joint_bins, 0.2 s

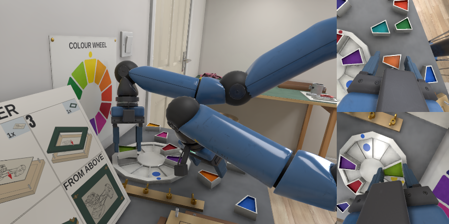R joints 11 45 53 16 -106 -112, 655 -261 854, -8 29 -95, 96 26 0, 55. L joints -36 30 74 39 -105 -87, 417 -194 852, -41 -46 -79, -74 67 0, 70. Torso joints 624. Base. Camera 545 393 1182, -1 -95 -30, -100 -2 7

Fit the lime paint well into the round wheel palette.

128 129 119 127 136 126 120 128 127 121 127 134 123 190 128 128 128 128
